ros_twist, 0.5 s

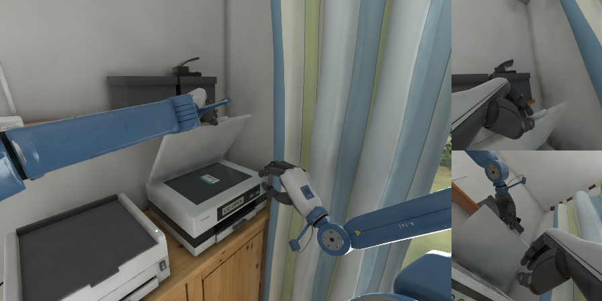R 485 -639 245, 94 -25 -25, 24 -7 97, 16, tips 22 48 177, 29 86 178, 5 85 178, -17 87 173, -39 90 155. L 685 -575 445, 26 -74 -61, -72 28 -64, 6, tips 22 -56 177, 30 -83 178, 6 -83 175, -18 -80 172, -39 -83 155. Camera 122 -74 587, 67 -67 -33, -71 -71 0

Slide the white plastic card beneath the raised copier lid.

right_twist: {linear: {x: 0.001, y: 0.000, z: 0.000}, angular: {x: 0.00, y: 0.00, z: 0.00}}
right_gripper: {position: 0.016}
right_thumb: {thumb_x: 0.000, thumb_y: 0.000, thumb_z: 0.000}
right_index: {index_x: 0.000, index_y: 0.000, index_z: 0.000}
right_middle: {middle_x: 0.000, middle_y: 0.000, middle_z: 0.000}
right_ring: {ring_x: 0.000, ring_y: 0.000, ring_z: 0.000}
right_little: {little_x: 0.000, little_y: 0.000, little_z: 0.000}
left_twist: {linear: {x: 0.000, y: -0.001, z: 0.000}, angular: {x: 0.00, y: 0.00, z: 0.00}}
left_gripper: {position: 0.016}
left_thumb: {thumb_x: 0.002, thumb_y: 0.038, thumb_z: 0.008}
left_index: {index_x: 0.000, index_y: -0.024, index_z: 0.004}
left_middle: {middle_x: 0.000, middle_y: -0.016, middle_z: 0.000}
left_ring: {ring_x: 0.000, ring_y: -0.015, ring_z: 0.000}
left_little: {little_x: 0.000, little_y: -0.014, little_z: 0.000}
